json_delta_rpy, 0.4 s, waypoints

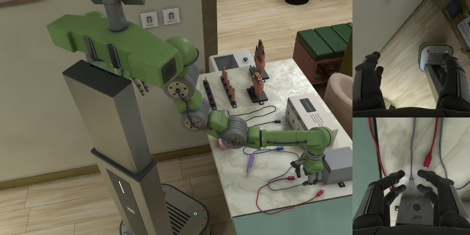R 288 -638 45, -3 2 -100, 61 80 0, 26, tips 18 -21 147, 18 21 147, -18 21 147, -18 -20 146. L 328 361 103, 0 0 -100, 0 -100 0, 126, tips 18 74 147, 18 -74 147, -18 -74 147, -18 74 147. Base. Camera -593 -778 1227, 52 49 -70, 60 -79 -11

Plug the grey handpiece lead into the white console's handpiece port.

{"right": {"position": {"x": -1.8, "y": -1.5, "z": -30.8}, "rotation": {"roll": -0.5, "pitch": -0.4, "yaw": -3.2}, "index": {"index_x": 0.0, "index_y": 0.3, "index_z": -0.7}, "middle": {"middle_x": 0.0, "middle_y": 0.3, "middle_z": -0.7}, "ring": {"ring_x": 0.0, "ring_y": -0.1, "ring_z": -0.2}}, "left": {"position": {"x": -0.1, "y": 0.2, "z": -0.1}, "rotation": {"roll": 0.0, "pitch": -0.1, "yaw": 0.0}}, "base": {"forward": 0.1, "left": 0.1, "turn_left": 0.0}}
